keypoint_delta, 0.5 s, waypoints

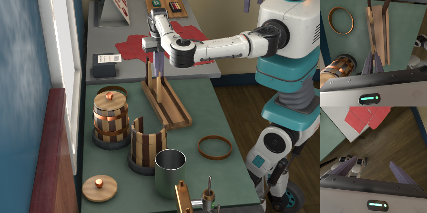R 463 809 2024, 0 100 0, 62 0 78, 128. L -4 932 1577, 0 100 0, 94 0 33, 7. Base. Camera 1130, 0 57 82, 100 0 0

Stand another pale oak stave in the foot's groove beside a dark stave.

R500500500 L488489390488499508514499494 B500500500
